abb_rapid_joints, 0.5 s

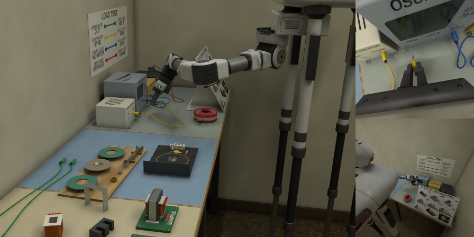R joints -46 85 97 119 -57 -75 -68, 753 -116 72, 45 -7 -89, -16 -99 0, 10. Torso joints 672. Base. Camera 515 1757 640, 6 -94 -33, -100 -7 1
MoveAbsJ [-46.0,85.3,96.9,118.6,-57.3,-75.0,-68.1], vmax, fine, tool0;
g_MoveTo 10.3;
Set_torso [671.9];
Set_base [0.0,0.0,0.0];

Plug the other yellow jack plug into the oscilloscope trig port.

MoveAbsJ [-42.7,83.5,98.4,112.3,-55.2,-73.6,-68.5], vmax, fine, tool0;
g_MoveTo 0.0;
Set_base [0.1,0.0,0.0];
